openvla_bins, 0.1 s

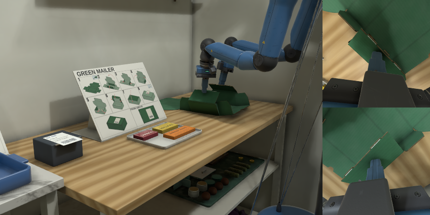R 334 -131 1834, -20 96 18, -35 -24 90, 0. L 216 -88 1662, -3 91 42, 100 1 4, 0. Base. Camera 1255, 0 -97 -24

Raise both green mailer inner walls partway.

128 129 127 128 124 127 0 129 127 129 127 132 130 0 128 128 128
